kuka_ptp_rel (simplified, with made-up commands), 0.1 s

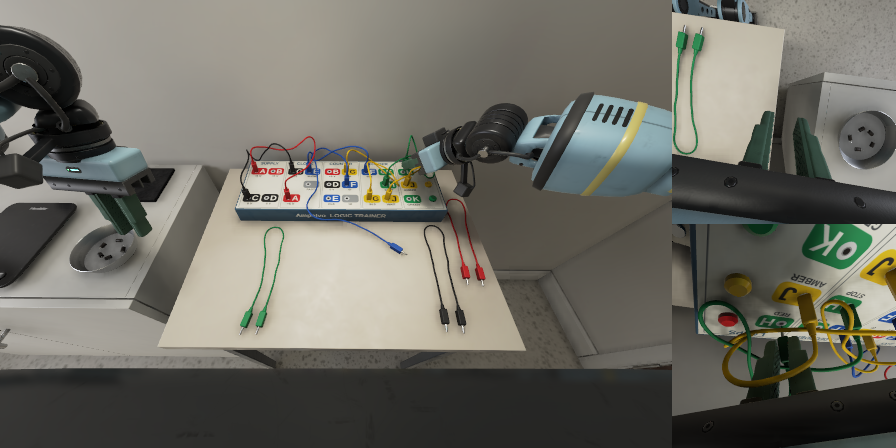R joints 122 45 -105 94 -105 37 -158, 662 -182 883, 55 38 -74, -58 81 -2, 11. L joints 131 61 -94 111 -71 105 -135, 415 321 961, -28 3 -96, 11 99 0, 22. Torso joints 371. Base. Head 0 54. Camera 200 0 1263, 59 0 -81, 0 -100 0

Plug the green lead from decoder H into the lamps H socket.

R: PTP_REL {A1 -0.24, A2 -0.03, A3 -0.04, A4 -0.10, A5 -0.20, A6 -0.19, A7 0.03}
R: GRIP(0.0)
